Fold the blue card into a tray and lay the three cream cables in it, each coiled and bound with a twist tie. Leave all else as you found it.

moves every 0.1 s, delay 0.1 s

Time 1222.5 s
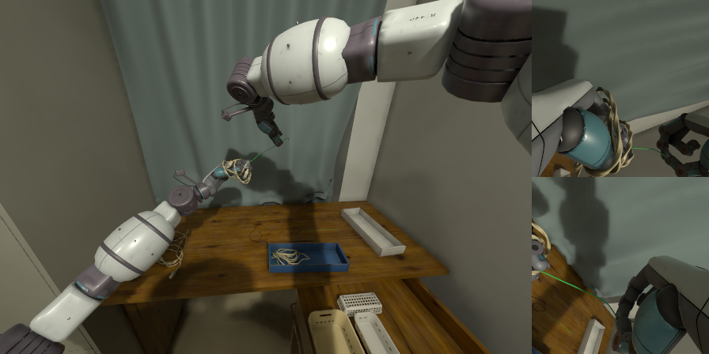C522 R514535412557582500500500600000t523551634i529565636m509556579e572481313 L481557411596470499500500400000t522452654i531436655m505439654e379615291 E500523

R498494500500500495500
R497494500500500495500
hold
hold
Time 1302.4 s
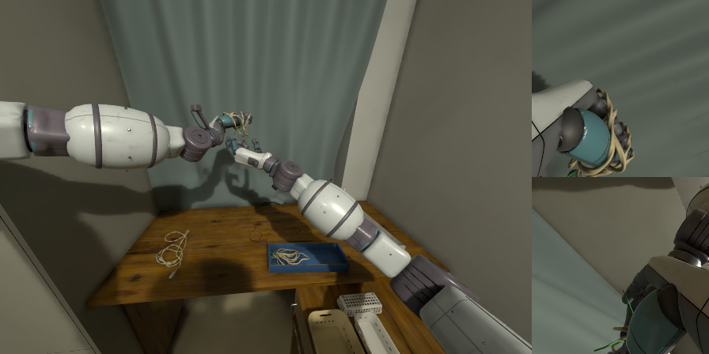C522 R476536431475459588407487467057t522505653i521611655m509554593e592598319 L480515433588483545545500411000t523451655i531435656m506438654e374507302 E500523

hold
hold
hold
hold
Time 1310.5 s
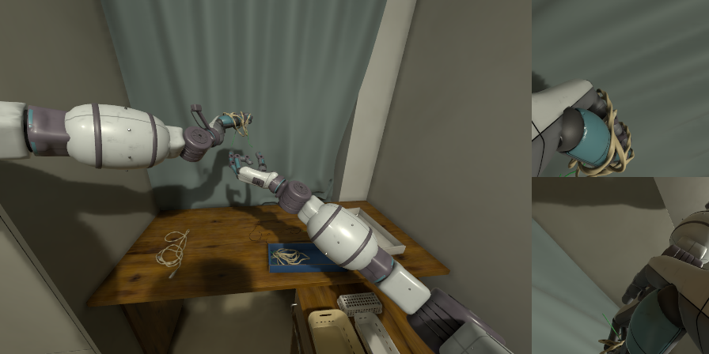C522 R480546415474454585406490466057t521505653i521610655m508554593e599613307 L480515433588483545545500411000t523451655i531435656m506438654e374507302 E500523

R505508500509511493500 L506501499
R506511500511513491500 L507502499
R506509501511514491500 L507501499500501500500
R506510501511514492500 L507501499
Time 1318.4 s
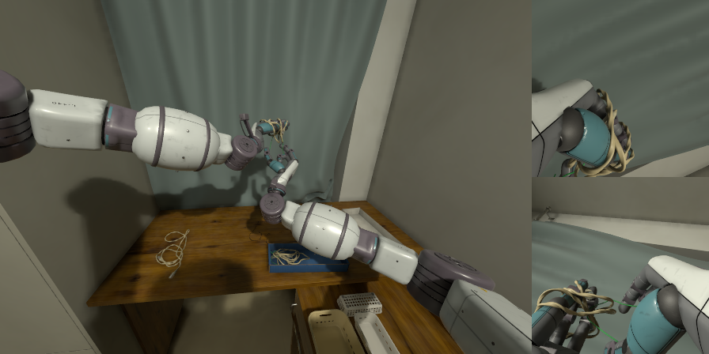C522 R510543426459446573590488542023t522527652i523586654m509554591e599593318 L516521429589483541542500409000t523451655i531435656m506438654e396503315 E500523

R501500500t499504500i500497500m500500496
Rt499496502i499505503m500500496
Rt499494503i499507503m500500496
Ri499504502m500500496
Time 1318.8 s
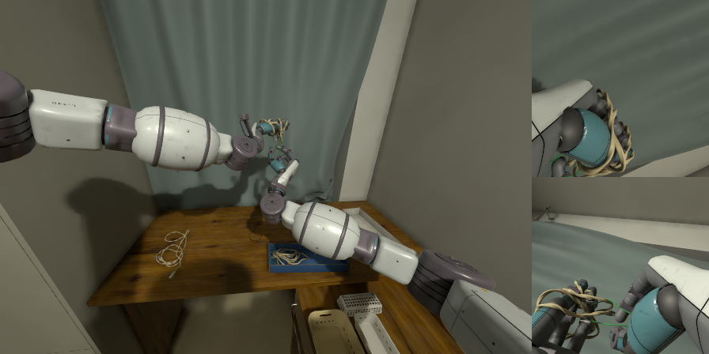C522 R510543426459446573590488542000t523543650i525570651m509554586e599593318 L516521429589483541542500409000t523451655i531435656m506438654e396503315 E500523

R501500500t499497501
Rt500498501i500501501m500501499
Ri500501501m500501501
Rt500498501i500502501m500500503
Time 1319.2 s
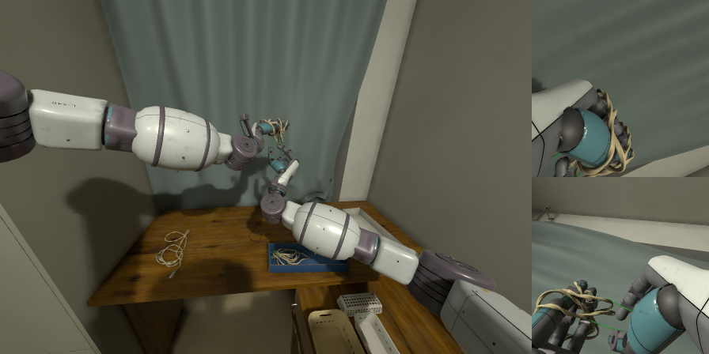C522 R510543426459446573590488542006t522538652i524576653m509554582e599593318 L516521429589483541542500409000t523451655i531435656m506438654e396503315 E500523

Rm500500504
R501500501m500500504
Rm500500504
Rm500500503
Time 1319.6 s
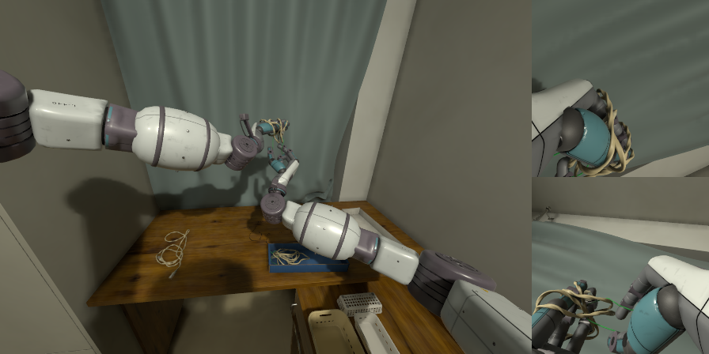C522 R511543426459446573590488542010t521536653i524578654m509554586e599593318 L516521429589483541542500409000t523451655i531435656m506438654e396503315 E500523

Rm500500503
hold
Rt500502500i500498500
Rt501511497i501489497m500500499
Rt502521494i503480494m500500497
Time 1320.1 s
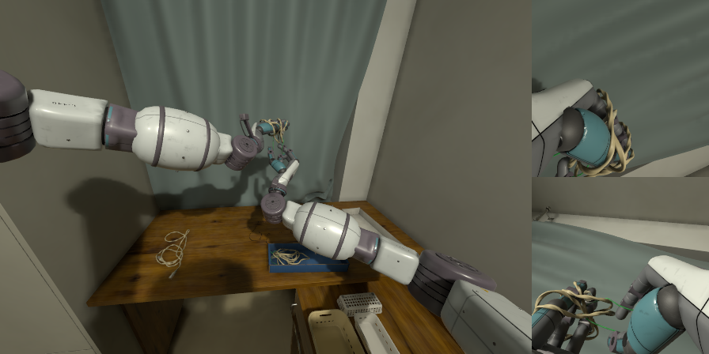C522 R511543426459446573590488542009t522537653i524577654m509554590e599593318 L516521429589483541542500409000t523451655i531435656m506438654e396503315 E500523

Rt502527491i504475490m500500496
Rt502520493m500500496
R501499500t502516494i503485494m500500496
Rt502516494m500500496
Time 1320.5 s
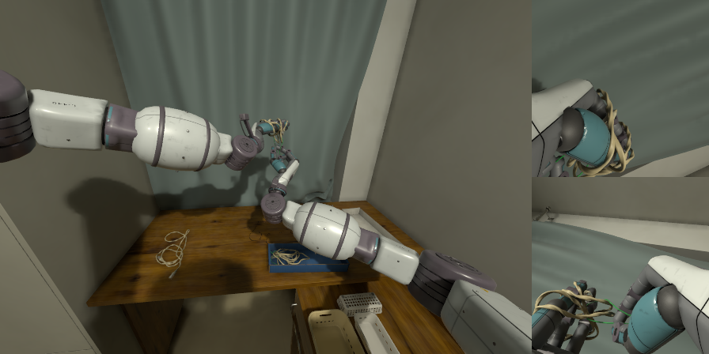C522 R511543426459446573590488542000t522550650i526564651m509554585e599593318 L516521429589483541542500409000t523451655i531435656m506438654e396503315 E500523

Rt502517493i503483493m500500496
R501500501t502518493i502482492m500500496
Rt502519493i502481492m500501497
Rm500501498
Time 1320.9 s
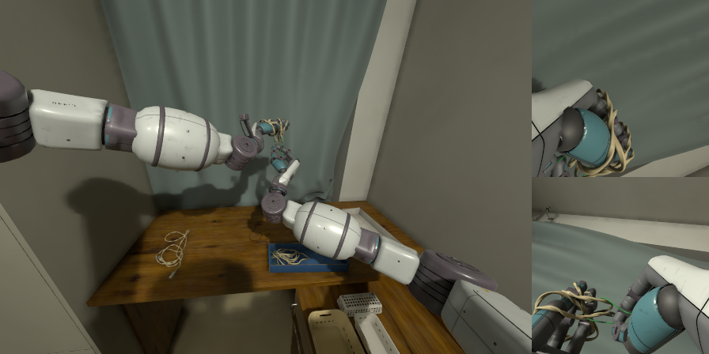C522 R511543427459446573590488542000t522550650i527564652m509554580e600593318 L516521429589483541542500409000t523451655i531435656m506438654e396503315 E500523

R501500500t502520492i501480491
Rm500501499
Rt502521492
Rt503521492i502479490
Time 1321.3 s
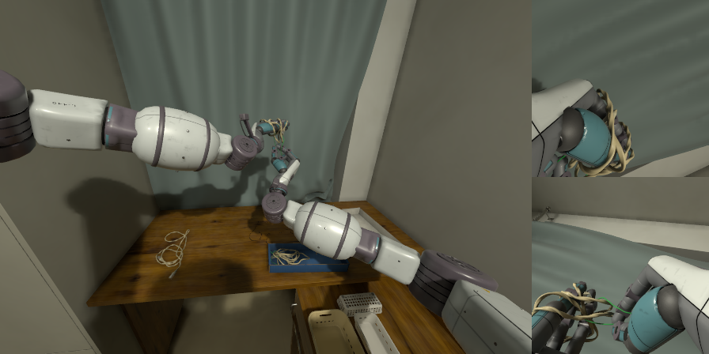C522 R511543427459446573590488542000t521551650i527564653m509556579e600593318 L516521429589483541542500409000t523451655i531435656m506438654e396503315 E500523

hold
Rt504521491
Rt504522491i503478490
hold
hold
Ri503477489
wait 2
R500501499502507497500t504523490 L500501500499502499500
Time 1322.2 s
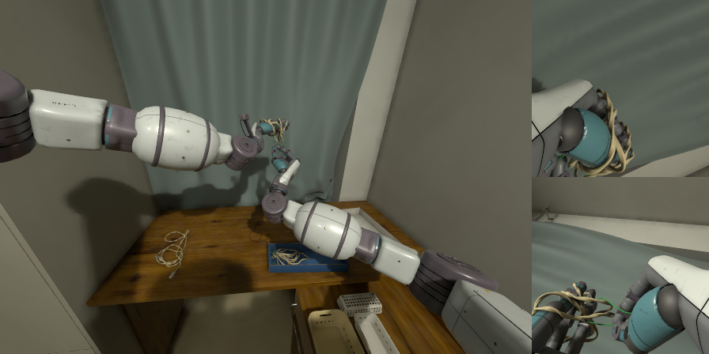C522 R511543427459446573590488542000t520550651i525563653m509556579e600593318 L516521429589483541542500409000t523451655i531435656m506438654e396503315 E500523

R499501498503515494500e484500507 L499501500498504498500
R497502498503518493500 L497502501498505498500
R496501499504518493500 L497500501498505498500
R497502499504519493500 L498502500498504498500
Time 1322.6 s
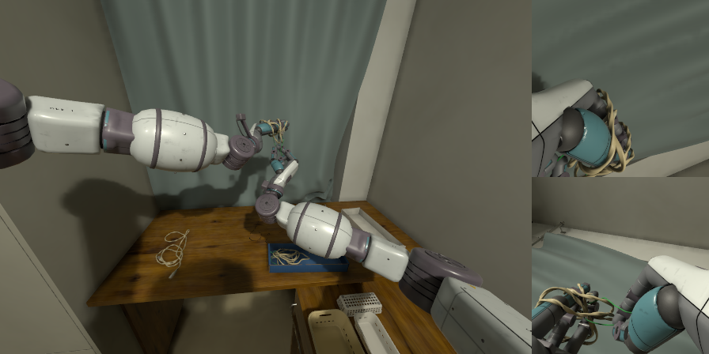C522 R512543426469446579595479523000t520550651i525563653m509556579e595593320 L516521429591481537537497407000t523451655i531435656m506438654e394505315 E500523

R499502499504519494500e478498509 L499502500498504498500
R499501498503518494500 L500501500498505498500
R498501498503518493500 L499501500498505498500
R497502499503518492500 L499502500498505498500
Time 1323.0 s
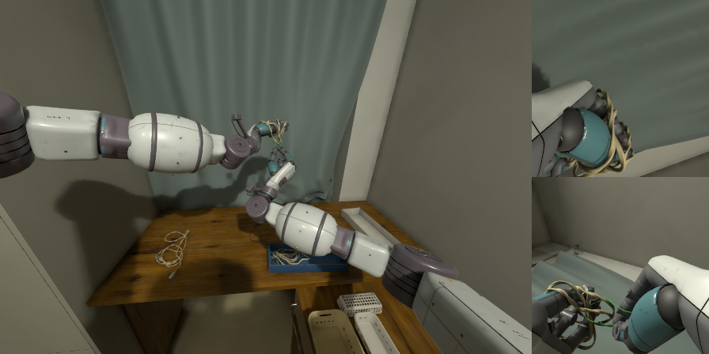C522 R512544426484445582596470499000t520550651i525563653m509556579e586593323 L515522429592480533532494405000t523451655i531435656m506438654e391509315 E500523

R498501499503518492500e482495507 L498501500498505498500
R498501499502518492500 L498501501498505498500
R498501499502518492500e481509501 L499501500498504498500
R498502499501517492500e479521496 L500502500498504498500
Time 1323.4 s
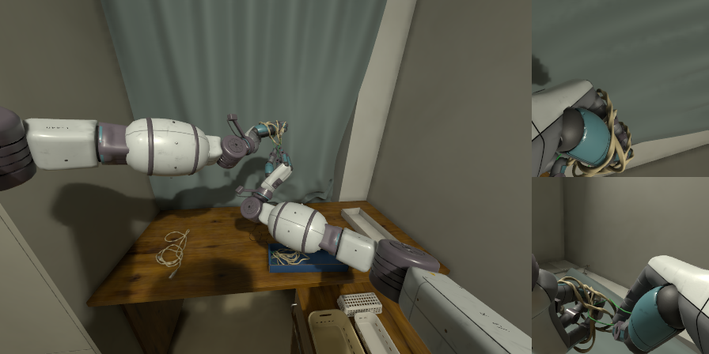C522 R511544425500442582586459471000t520550651i525563653m509556579e579591325 L515522429594478526524489404000t523451655i531435656m506438654e389515316 E500523

R499503499501517492500e479523494 L499503500498505498500
R499501499501518491500e481516496 L499500500498505498500
R498502499501518491500 L498502500498504498500
R498503499501517491500 L499502500498504498500
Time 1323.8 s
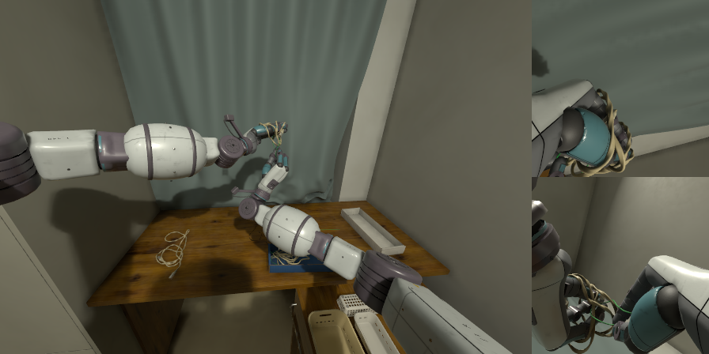C522 R511545425514441580570449450000t520550651i525563653m509556579e571599324 L515523429595476521517485403000t523451655i531435656m506438654e386521316 E500523

R499500500501517491500 L499501501498505498500
R500502500500517491500 L499501500498505498500
R499502500499517491500 L499502500498504498500t500479493m501505498
R498502499499517491500e497493504 L499501500498504498500t500480494m501504498
